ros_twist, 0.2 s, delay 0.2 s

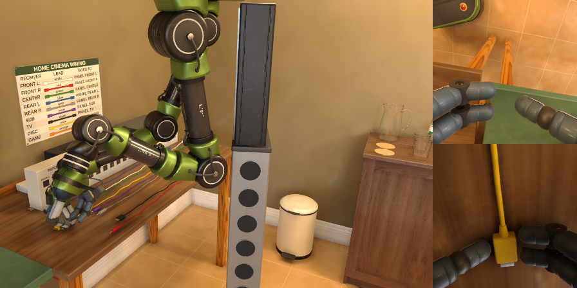R 538 59 2, -1 10 -99, -93 37 5, 25, tips 0 -21 129, 12 21 130, -12 21 130. L 313 405 243, 12 -6 -99, 30 96 -2, 18, tips 0 18 129, 12 -17 131, -12 -17 131. Base. Camera -79 1144 726, 6 -94 -33, -100 -7 3

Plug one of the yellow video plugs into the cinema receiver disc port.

right_twist: {linear: {x: -0.001, y: 0.003, z: -0.011}, angular: {x: 0.00, y: 0.00, z: 0.00}}
right_gripper: {position: 0.018}
right_thumb: {thumb_x: 0.000, thumb_y: 0.021, thumb_z: 0.000}
right_index: {index_x: 0.000, index_y: -0.027, index_z: 0.002}
right_middle: {middle_x: 0.000, middle_y: -0.025, middle_z: 0.002}
left_twist: {linear: {x: 0.000, y: 0.000, z: 0.000}, angular: {x: 0.00, y: 0.00, z: 0.00}}
left_gripper: {position: 0.018}
left_thumb: {thumb_x: 0.000, thumb_y: 0.000, thumb_z: 0.000}
left_index: {index_x: 0.000, index_y: 0.000, index_z: 0.000}
left_middle: {middle_x: 0.000, middle_y: 0.000, middle_z: 0.000}
cmd_vel: {linear: {x: 0.000, y: 0.000}, angular: {z: 0.00}}
